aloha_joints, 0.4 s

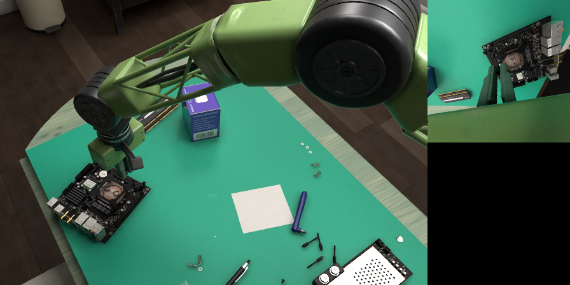R joints -9 63 66 0 51 -163, 1070 157 80, -1 0 -100, 14 99 0, 9. Torso joints 670. Base. Camera 627 535 884, 31 -54 -78, -85 -52 2
[-0.155, 1.107, 1.145, -0.001, 0.898, -2.847, 0.09, 0.670, 0.000, 0.000, 0.000]

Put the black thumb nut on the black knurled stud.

[-0.198, 1.208, 0.888, 0.002, 1.043, -2.940, 0.07, 0.670, 0.000, 0.000, 0.000]
